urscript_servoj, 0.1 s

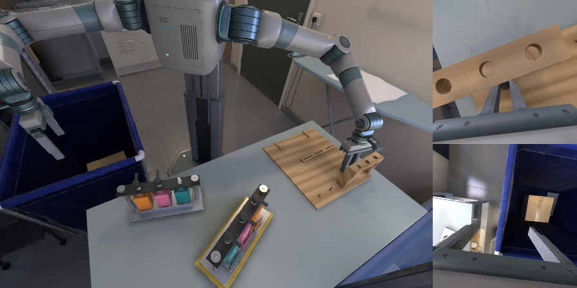R joints 85 57 -94 108 -95 84 -84, 565 -339 230, 0 0 -100, -70 -71 0, 128. L joints 114 124 -138 84 78 -50 2, 162 818 26, 18 12 -98, 54 -84 0, 22. Torso joints 861. Base. Camera 865 381 789, -64 -20 -74, -30 95 1
servoj([1.4805, 0.9944, -1.6321, 1.8859, -1.6617, 1.4575, -1.4616]) # right
rq_move(0) # right
servoj([1.9938, 2.1594, -2.4089, 1.4659, 1.3563, -0.8664, 0.0268]) # left
rq_move(210) # left
set_torso([0.861])
set_base([0.000, 0.000, 0.0000])

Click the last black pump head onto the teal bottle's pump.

servoj([1.9632, 2.1750, -2.3691, 1.4858, 1.3717, -0.8804, 0.0133]) # left
rq_move(230) # left
set_base([0.000, 0.000, 0.0002])
